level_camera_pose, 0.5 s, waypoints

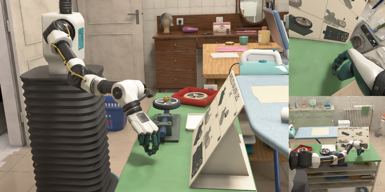R -5 548 1178, 0 100 0, 66 0 -75, 9, tips 15 33 124, 24 58 125, 6 56 125, -10 41 58, -21 40 52. Base. Camera 588, -1 29 96, 100 4 0
R499637544500600500566500425009t500500500i500500500m500500500r500500500l500500500 B500500500

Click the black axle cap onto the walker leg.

R500611553500600500565500424000t502515495i498491497m499493497r499502498 B500500499
